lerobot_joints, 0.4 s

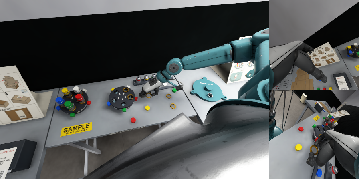R joints 90 77 -121 118 101 -29 -47, 340 -274 78, 1 0 -100, 33 94 0, 18, tips 17 23 107, 17 68 108, 7 45 63. L joints 108 58 -50 97 80 -112 33, 446 351 529, 0 0 -100, -100 0 0, 96, tips 15 12 123, 21 -106 124, 4 -106 125. Torso joints 391. Base. Head -31 54. Camera 105 -38 589, 51 -31 -81, -52 -85 0
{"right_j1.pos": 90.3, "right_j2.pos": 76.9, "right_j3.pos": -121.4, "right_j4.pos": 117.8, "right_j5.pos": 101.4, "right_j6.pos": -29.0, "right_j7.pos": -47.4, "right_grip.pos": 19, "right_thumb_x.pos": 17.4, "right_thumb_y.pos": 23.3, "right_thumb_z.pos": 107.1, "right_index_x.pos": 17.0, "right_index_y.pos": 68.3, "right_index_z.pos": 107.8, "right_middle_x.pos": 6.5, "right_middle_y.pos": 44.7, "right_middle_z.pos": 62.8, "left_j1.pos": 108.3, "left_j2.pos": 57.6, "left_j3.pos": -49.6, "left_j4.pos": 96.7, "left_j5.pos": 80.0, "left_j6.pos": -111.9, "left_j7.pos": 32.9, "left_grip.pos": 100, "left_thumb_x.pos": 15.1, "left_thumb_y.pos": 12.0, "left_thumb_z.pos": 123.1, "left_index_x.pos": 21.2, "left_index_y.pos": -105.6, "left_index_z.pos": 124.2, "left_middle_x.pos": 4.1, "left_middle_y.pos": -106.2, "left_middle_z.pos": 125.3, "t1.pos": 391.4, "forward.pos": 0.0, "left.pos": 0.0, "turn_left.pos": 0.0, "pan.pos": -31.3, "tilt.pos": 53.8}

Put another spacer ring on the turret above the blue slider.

{"right_j1.pos": 94.5, "right_j2.pos": 60.6, "right_j3.pos": -121.8, "right_j4.pos": 117.7, "right_j5.pos": 88.2, "right_j6.pos": -26.1, "right_j7.pos": -20.4, "right_grip.pos": 4, "right_thumb_x.pos": 17.4, "right_thumb_y.pos": 32.1, "right_thumb_z.pos": 103.3, "right_index_x.pos": 18.3, "right_index_y.pos": 59.4, "right_index_z.pos": 104.2, "right_middle_x.pos": 6.5, "right_middle_y.pos": 44.9, "right_middle_z.pos": 62.4, "left_j1.pos": 108.5, "left_j2.pos": 57.6, "left_j3.pos": -49.5, "left_j4.pos": 96.5, "left_j5.pos": 80.0, "left_j6.pos": -112.1, "left_j7.pos": 32.8, "left_grip.pos": 100, "left_thumb_x.pos": 15.1, "left_thumb_y.pos": 12.0, "left_thumb_z.pos": 123.1, "left_index_x.pos": 21.2, "left_index_y.pos": -105.6, "left_index_z.pos": 124.2, "left_middle_x.pos": 4.1, "left_middle_y.pos": -106.2, "left_middle_z.pos": 125.3, "t1.pos": 390.3, "forward.pos": -0.2, "left.pos": -0.1, "turn_left.pos": 0.0, "pan.pos": -31.1, "tilt.pos": 53.8}
